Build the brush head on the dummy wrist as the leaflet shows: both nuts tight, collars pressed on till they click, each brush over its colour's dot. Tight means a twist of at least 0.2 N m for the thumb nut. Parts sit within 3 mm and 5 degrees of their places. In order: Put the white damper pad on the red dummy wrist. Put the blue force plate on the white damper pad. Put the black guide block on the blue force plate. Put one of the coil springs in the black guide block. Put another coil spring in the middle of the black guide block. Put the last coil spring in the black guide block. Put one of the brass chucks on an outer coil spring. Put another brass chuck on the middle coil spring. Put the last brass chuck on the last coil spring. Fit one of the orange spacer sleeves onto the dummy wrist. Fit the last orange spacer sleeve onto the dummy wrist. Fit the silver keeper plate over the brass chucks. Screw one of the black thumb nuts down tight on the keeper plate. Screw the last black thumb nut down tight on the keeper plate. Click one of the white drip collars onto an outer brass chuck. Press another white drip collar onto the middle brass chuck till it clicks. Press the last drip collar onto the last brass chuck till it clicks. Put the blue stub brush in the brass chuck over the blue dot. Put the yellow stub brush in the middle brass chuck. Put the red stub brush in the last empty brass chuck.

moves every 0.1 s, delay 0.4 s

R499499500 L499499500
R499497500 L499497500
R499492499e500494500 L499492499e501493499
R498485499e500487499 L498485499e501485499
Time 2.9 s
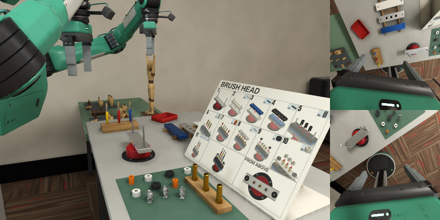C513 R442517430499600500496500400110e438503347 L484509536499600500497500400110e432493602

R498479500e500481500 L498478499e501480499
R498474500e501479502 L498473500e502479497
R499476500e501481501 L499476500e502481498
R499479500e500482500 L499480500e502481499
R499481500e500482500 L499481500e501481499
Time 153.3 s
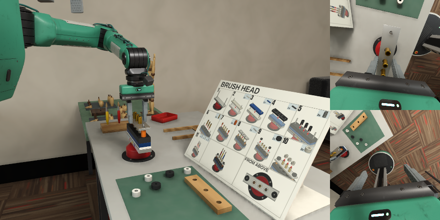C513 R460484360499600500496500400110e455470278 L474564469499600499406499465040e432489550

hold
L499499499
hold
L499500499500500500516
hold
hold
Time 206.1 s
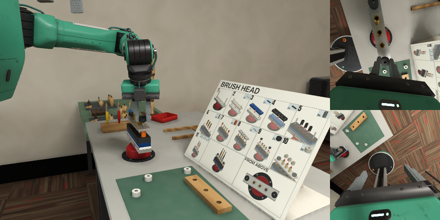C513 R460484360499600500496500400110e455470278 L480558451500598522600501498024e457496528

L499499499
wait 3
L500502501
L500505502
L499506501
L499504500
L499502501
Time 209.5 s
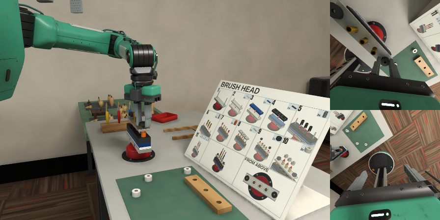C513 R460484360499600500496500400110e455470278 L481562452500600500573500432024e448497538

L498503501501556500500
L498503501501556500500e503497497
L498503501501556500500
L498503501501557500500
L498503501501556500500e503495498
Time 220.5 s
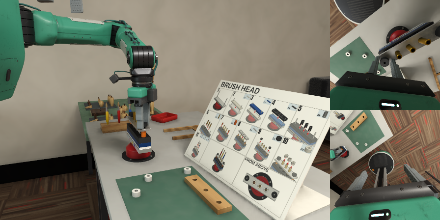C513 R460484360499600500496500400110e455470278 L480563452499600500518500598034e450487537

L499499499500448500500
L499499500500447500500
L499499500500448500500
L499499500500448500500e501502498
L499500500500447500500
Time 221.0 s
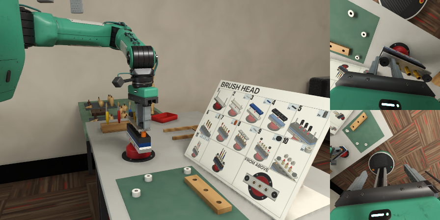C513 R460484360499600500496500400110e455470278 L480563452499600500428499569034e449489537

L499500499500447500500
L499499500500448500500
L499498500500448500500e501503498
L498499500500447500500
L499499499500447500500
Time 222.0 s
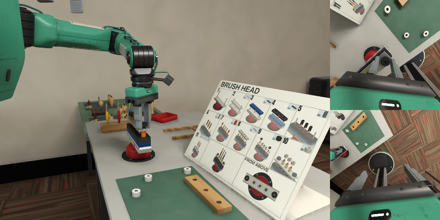C513 R460484360499600500496500400110e455470278 L481563452499600500454499411034e448493538

L499499500500448500500
L499499500500448500500
L499499499500448499500e500505499
L499499499500447499500
L499499499500448500500e501504498
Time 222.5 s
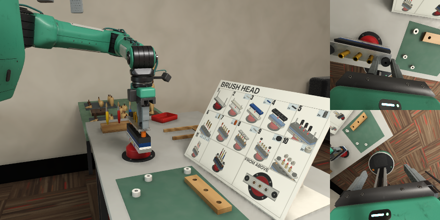C513 R460484360499600500496500400110e455470278 L480563452499600500548501412034e448495538

L499500500500451500500
L499499500500469500500
hold
hold
L499500500500500500466
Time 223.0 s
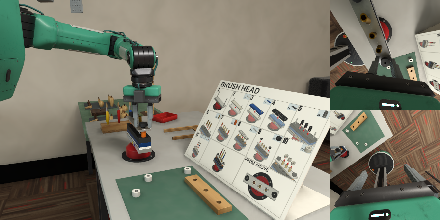C513 R460484360499600500496500400110e455470278 L481563452499600500599501489034e447498538

hold
hold
hold
L498499500500504500500
L498499500500523500500
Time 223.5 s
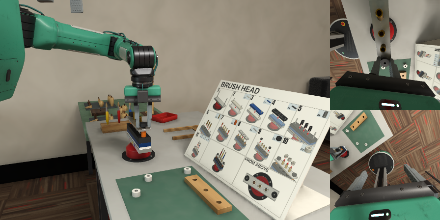C513 R460484360499600500496500400110e455470278 L481563452499600500600501509025e447499538

L498499500500544500500e502493500
L498499500500555500500
L498499500500557500500
L498499500500558500500
L498499500500558500500e502493500
L497499500500557500500
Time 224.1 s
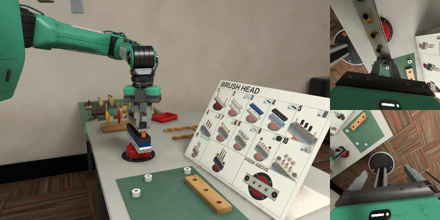C513 R460484360499600500496500400110e455470278 L481563452499600500594501466025e448497538

L497499500500558500500
L497499501500558500500
L497499501501558500500e502493500
L497499501501558500500
L497499501501557500500
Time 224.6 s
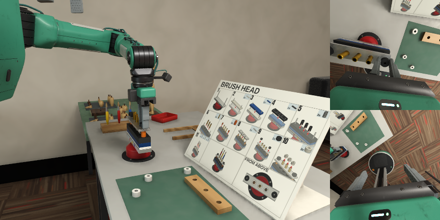C513 R460484360499600500496500400110e455470278 L481563452499600500529500404024e448495538

L497499502501557500500
L498499502501556500500e503493498
L498499502501557500500
L498499502501557499500
L498499502501558499500
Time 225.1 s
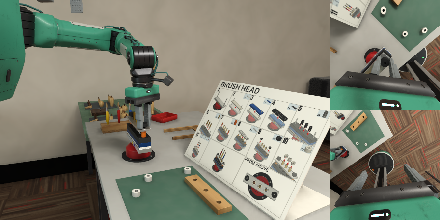C513 R460484360499600500496500400110e455470278 L481563451499600499430499428024e449493537

L498499502501558499500e502493499
L499499502500557499500
L499499502500558500500
L499499502500558500500
L499499502500557500500e502494498
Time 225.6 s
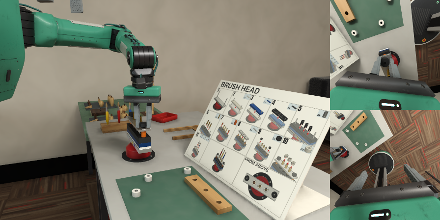C513 R460484360499600500496500400110e455470278 L481563451499600500406499534024e449490537

L499499502500557499500
L500499501500557500500
L500499501500557500500e501495500
L500499501500557500500
L500499501500557500500
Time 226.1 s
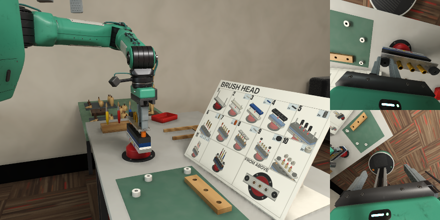C513 R460484360499600500496500400110e455470278 L480563451499600500472500596024e450488537

L499499501500553500500
L499499500500533500500e501497500
L499499500500512500500
hold
hold
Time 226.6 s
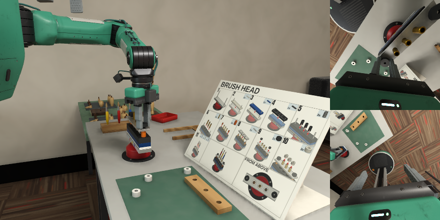C513 R460484360499600500496500400110e455470278 L480563452499600500576501564024e450486536

L499499500500500500514
L499499500500500500510
hold
hold
L499499500500496499500
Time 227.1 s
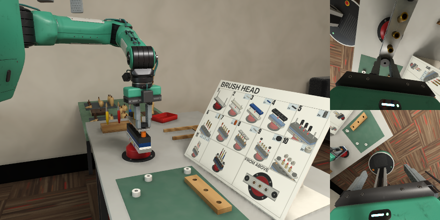C513 R460484360499600500496500400110e455470278 L480563452499600500588501548024e450485536

L499499500500477499500
L499499500500456500500e501501499
L499499500500446500500
L499499499500444500500
L499500500500444500500
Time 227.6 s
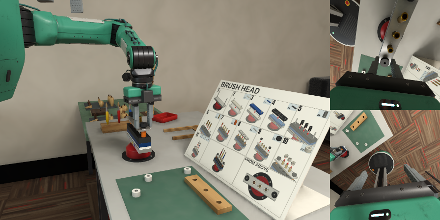C513 R460484360499600500496500400110e455470278 L480563452499600500584501554034e450486537

L499500500500443500500e500505500
L499499500500444500500
L499499500500443500500
L499499500500444500500e500502500
L499499499500444500500
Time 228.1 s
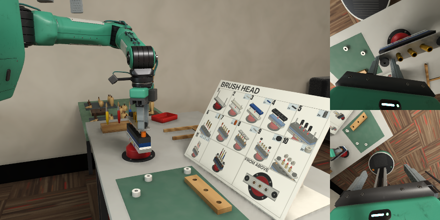C513 R460484360499600500496500400110e455470278 L481563452499600500501500600034e450488537

L499499499500444499500
L499500500500443500500
L499499500500443500500e500504500
L499499500500444500500
L499499499500444500500
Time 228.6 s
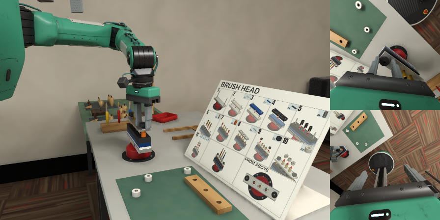C513 R460484360499600500496500400110e455470278 L481563452499600500414499551034e449490537

L499499500500444500500e501504498
L499500500500444500500
L499499500500443500500
L498499500500444500500e500505499
L499499500500444500500
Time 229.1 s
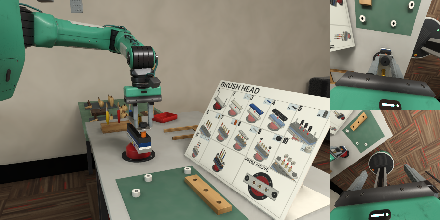C513 R460484360499600500496500400110e455470278 L481563452499600500413499451034e449492537

L499500499500444500500
L499499499500444500500e500504500
L499499500500444500500
L499499500500443499500
L499500500500444499500e500505499
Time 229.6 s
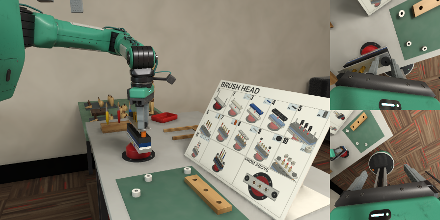C513 R460484360499600500496500400110e455470278 L480563452499600500489500401034e448495538

L499499500499443500500
L499499500499444500500
L498499500500447500500e500504499
L498499499500467500500
L499499499500488500500
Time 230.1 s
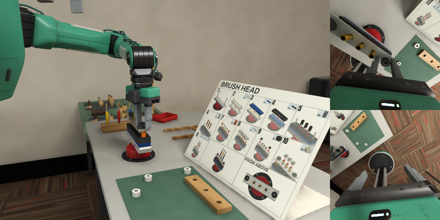C513 R460484360499600500496500400110e455470278 L481564452499600500586501449034e447498538

hold
L499499500500500500466
L499499500
hold
hold
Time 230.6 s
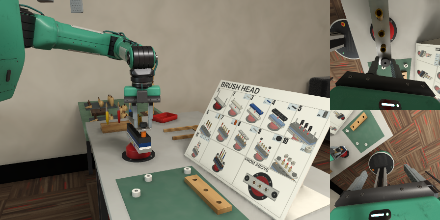C513 R460484360499600500496500400110e455470278 L480563452499600500600501508034e447499538

L498499500500504500500
L498499500500523500500
L498499500500544500500
L498499500500555500500e503493498
L498499500500558500500
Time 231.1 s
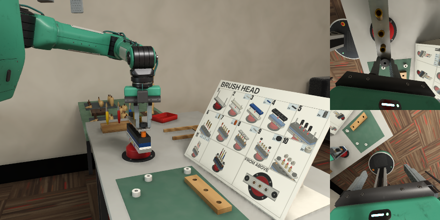C513 R460484360499600500496500400110e455470278 L481563452499600500600501508026e447499538

L498499500500558500500
L497499500500557500500
L497499500500557500500e502493500
L497499500500557500500
L497499501500558500500
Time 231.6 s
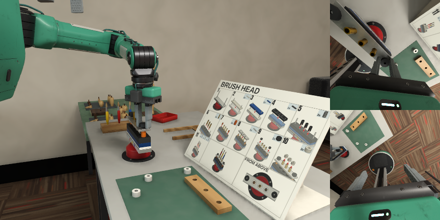C513 R460484360499600500496500400110e455470278 L481563452499600500572501430026e448496538

L497499501500557500500
L497499501500557500500e502494499
L497499502500557500500
L497499502500558500500
L497499502500558500500e501496499
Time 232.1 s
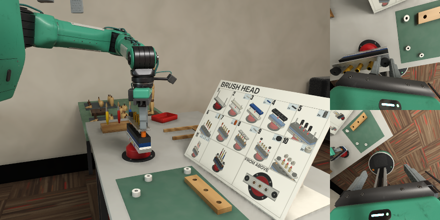C513 R460484360499600500496500400110e455470278 L481564451499600500485500401026e448494537

L498499502500557500500
L498499503501556500500
L498499503501557500500e502494499
L498499503501557500500
L499499503500557499500
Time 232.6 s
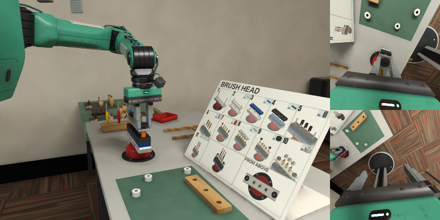C513 R460484360499600500496500400110e455470278 L481564451499600499404499473026e449491537

L499499503500558499500e501493499
L499499502500557499500
L500499502500558499500
L500499502500557499500
L500499502500557499500e501496499
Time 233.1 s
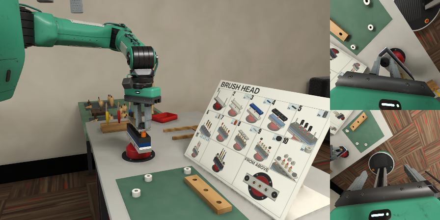C513 R460484360499600500496500400110e455470278 L480564451498600499428499569026e450489537

L500499501500557499500
L500499501500557499500
L500499501500557499500e501495499
L500499500500552500500
L500499500500534500500
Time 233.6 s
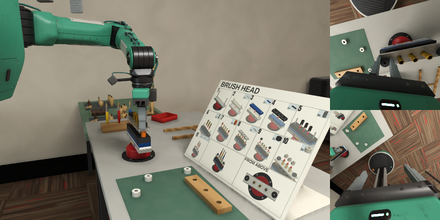C513 R460484360499600500496500400110e455470278 L480564452498600500525500597026e450487536

hold
L499499500500502500500
hold
L499499500500500500514
L499499500500500500508
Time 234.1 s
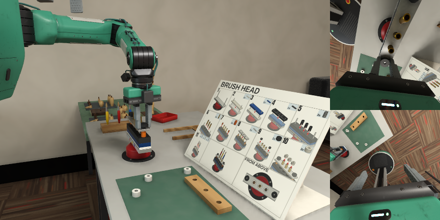C513 R459484360499600500496500400110e455470278 L480564452499600500587501549026e450485536

hold
hold
L499499500500496500500
L499499499500477500500
L499499499500456500500e501503499
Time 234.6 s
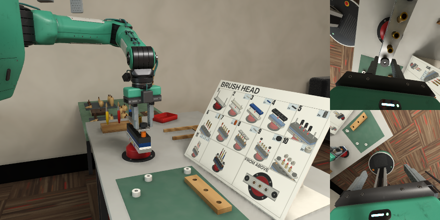C513 R460484360499600500496500400110e455470277 L480564452499600500588501548034e450485536

L499500500500446500500
L499500500500444499500e500504500
L499499500500443499500
L499499500500443500500e500504500
L499499500500443500500
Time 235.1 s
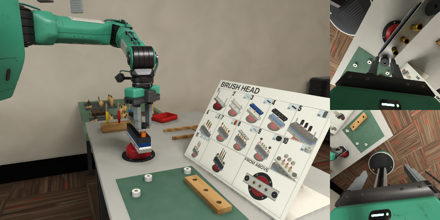C513 R460484360499600500496500400110e455470277 L481564452499600500551501586034e450486536

L499499500500444500500e500503500
L499499500500444500500
L499499500500443500500
L499500500500444500500e500504500
L499500499500444500500
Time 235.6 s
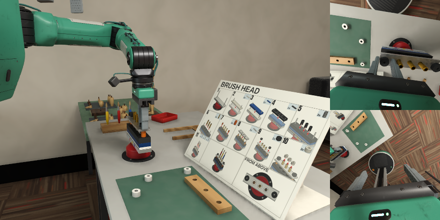C513 R460484360499600500496500400110e455470278 L481564452499600500460500592034e450488537

L499499499500444500500
L498499499500444500500
L498499500500443500500e500502500
L499499500500444500500
L499499500500444500500
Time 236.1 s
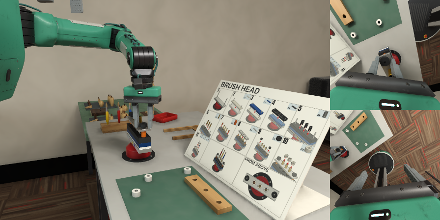C513 R460484360499600500496500400110e455470278 L481564452499600500401499512034e449490537

L499500500500444500500
L499499500500443500500e500503500
L499499500500443500500
L499499499500444500500
L499500500500444500500
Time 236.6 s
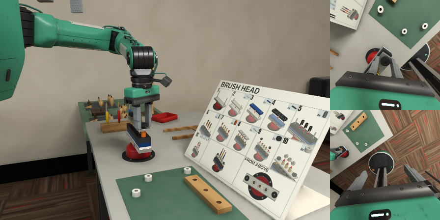C513 R460484360499600500496500400110e455470278 L480564452499600500449499414034e448494538

L500499500500444500500e500505499
L499499500500447500500
L499499499500467499500
L498499499500488499500
L499499500500498500500
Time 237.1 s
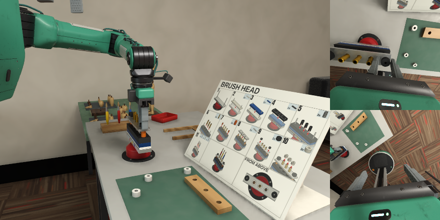C513 R460484360499600500496500400110e455470278 L481564452499600500549501413034e448496538

L499499500500500500466
hold
hold
hold
L498499500500504500500
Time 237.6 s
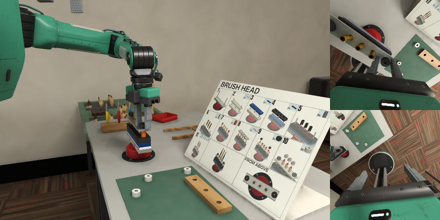C513 R460484360499600500496500400110e455470278 L481564452499600500573500431026e448497538

L498499500500521500500
L498499500500540500500e502495499
L498499501500549500500
L498499501500551500500
L498499501500552500500e502495498
L497499501500551500500
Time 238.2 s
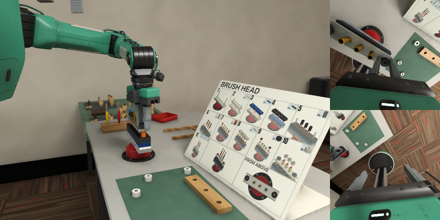C513 R460484360499600500496500400110e455470278 L481564452499600500557500418025e448496538

L497499501501551500500
L498499501501551500500e503495498
L498499501501551500500
L498499502501552500500
L498499502501551500500e502494499
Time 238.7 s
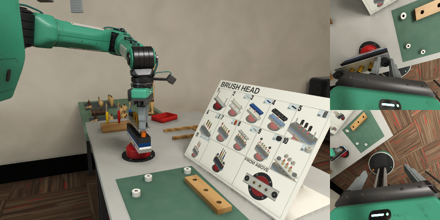C513 R460484360499600500496500400110e455470278 L481564451499600499477499403025e448494538

L498499502501551500500
L498499502501551500500
L498499502501551499500
L498499502501552499500e502494499
L499499502501553499500
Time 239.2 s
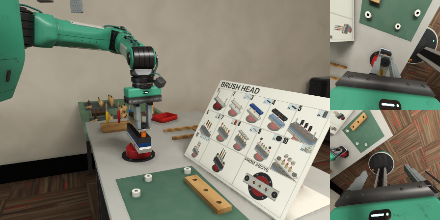C513 R460484360499600500496500400110e455470278 L481564451499600499405499469025e449491537

L499499501501553500500
L498499500500550500500
L497499500500532500500
L497499501500513500500
hold
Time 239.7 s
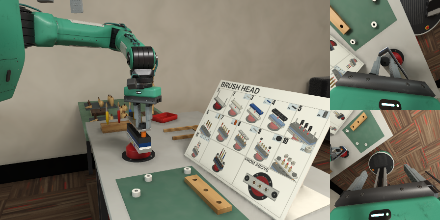C513 R460484360499600500496500400110e455470278 L481564452499600500413499549027e449490537

hold
L497499500500501500516
hold
hold
hold
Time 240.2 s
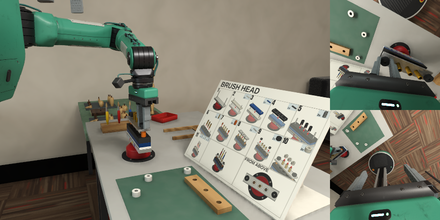C513 R460484360499600500496500400110e455470278 L481564452499600500444500583024e449489537

L500500500
hold
hold
hold
L499487499500499500500e502492498
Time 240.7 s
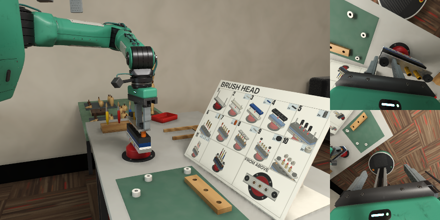C513 R460484360499600500496500400110e455470278 L480564452499600500445500583040e449489537

L500475495500497500496e504486497
L502472480500493500500
L505479465500490500500
L507495455500489500500
L507512452500488500500
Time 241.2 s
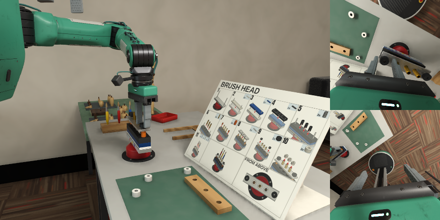C513 R460484360499600500496500400110e455470278 L481560452499600500444500583039e449488537

L506528459500488500500
L505539469500489500500e520521466
L503546481500489500500
L501546490499490499500
L500538496499492499500
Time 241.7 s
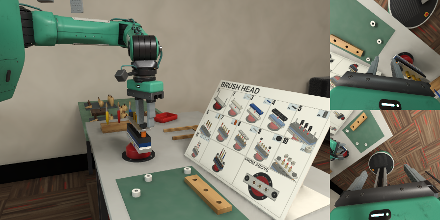C513 R460484360499600500496500400110e455470278 L485560430499600500428499569036e465489519

L499527499500495499500
L499513500500498500500
L499505500
hold
L499500501
